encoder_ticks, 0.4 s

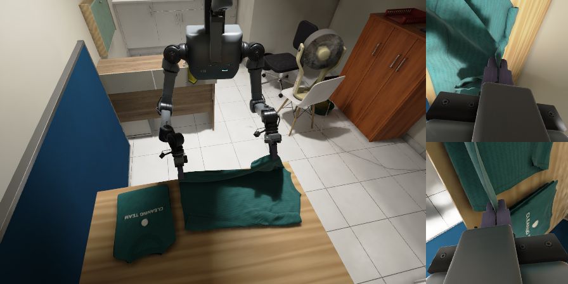R joints 19 15 -8 90 -39 -65 -47, 634 -230 866, 59 7 -81, 80 9 59, 7. L joints 17 7 -3 107 -7 -79 107, 629 265 988, 70 7 -71, 71 8 70, 7. Torso joints 434. Base. Camera 1256 -118 1838, -66 6 -75, 9 100 1
2269,2219,1954,3070,1607,1311,1518,7,2239,2131,2016,3271,1969,1144,3267,7,434,0,0,2048

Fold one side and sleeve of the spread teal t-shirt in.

2326,2179,1984,2987,1552,1259,1517,4,2328,2098,2039,3147,1957,1092,3238,4,434,0,0,2048
